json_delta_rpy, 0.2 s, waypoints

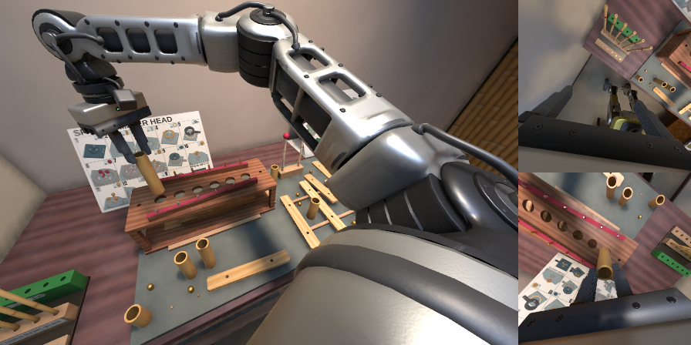R 527 -105 300, -1 -1 -100, -37 93 0, 28. L 371 291 454, 0 0 -100, 0 -100 0, 110. Base. Head -46 40. Camera 99 -61 521, 53 -55 -64, -72 -70 0

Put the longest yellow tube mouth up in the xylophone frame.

{"right": {"position": {"x": 8.4, "y": 2.2, "z": -19.1}, "rotation": {"roll": 0.5, "pitch": -0.4, "yaw": 0.3}, "grip": 0.00}, "left": {"position": {"x": -0.2, "y": 0.0, "z": -0.2}}, "base": {"forward": -0.2, "left": -0.1, "turn_left": 0.0}, "head": {"pan": 0.1, "tilt": 0.0}}
